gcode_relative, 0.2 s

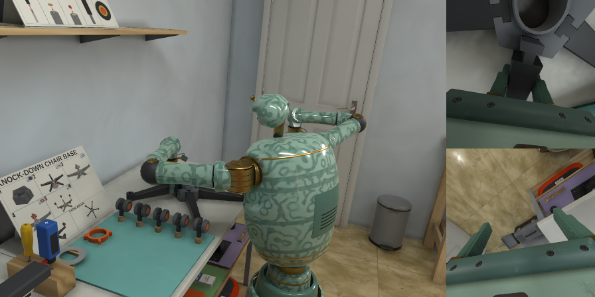R 328 -428 161, 0 -1 -100, 0 100 -1, 110. L 561 190 56, 1 0 -100, -97 23 -1, 36. Base. Camera -636 1159 791, 64 -70 -32, -72 -69 7

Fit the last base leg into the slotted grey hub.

T2 G91 G1 X-0.8 Y-0.4 Z-15.3 A0.0 B0.0 C0.0 S26.3
